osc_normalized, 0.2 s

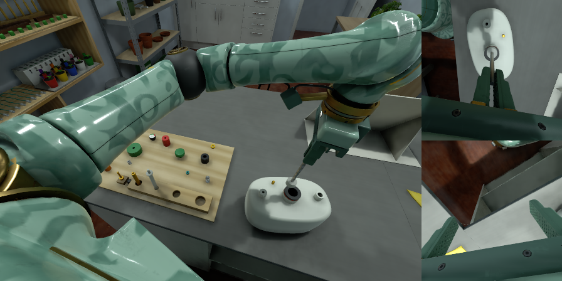R 305 -290 188, 0 0 -100, 0 100 0, 110. L 452 6 295, 0 1 -100, 99 16 0, 7. Base. Head 35 47. Camera 141 44 597, 56 39 -74, 57 -82 0

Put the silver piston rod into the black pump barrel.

[0.000, 0.000, 0.000, 0.000, 0.000, 0.000, -1.00, 0.038, -0.067, -0.100, 0.000, 0.000, 0.000, 1.00, 0.000, 0.000, 0.000, 0.000, 0.000]
